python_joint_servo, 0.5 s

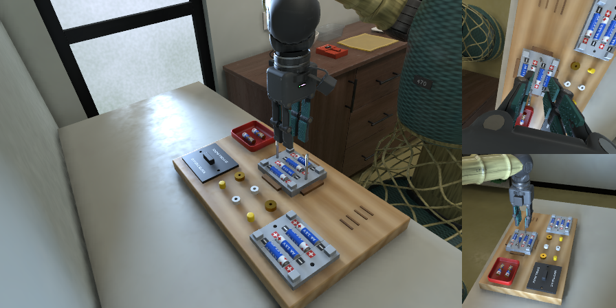R joints 120 13 71 91 -60 -79 -31, 715 129 153, 0 0 -100, 98 19 1, 29. Torso joints 477. Camera 982 591 504, -22 -77 -60, -93 35 -11
arm.servo_j([2.101, 0.229, 1.234, 1.585, -1.052, -1.381, -0.543])
arm.gripper.move(0.029)
torso.move(0.477)

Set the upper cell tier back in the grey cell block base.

arm.servo_j([2.110, 0.215, 1.244, 1.591, -1.045, -1.383, -0.522])
arm.gripper.move(0.112)
